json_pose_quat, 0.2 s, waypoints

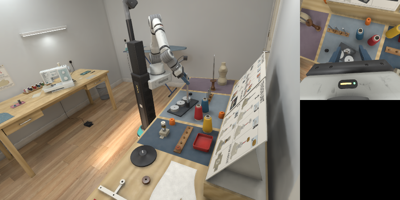R -109 -560 1032, 44 -34 -83, -72 -69 -9, 56. Base. Camera -890 -1277 1493, 47 74 -48, 79 -59 -15
{"arm": {"position": [-0.109, -0.560, 1.032], "rotation": [0.073, 0.876, -0.385, 0.281], "gripper": 0.056}, "base": [0.000, 0.000, 0.000]}

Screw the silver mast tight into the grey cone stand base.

{"arm": {"position": [-0.110, -0.560, 1.028], "rotation": [0.095, 0.872, -0.333, 0.345]}}
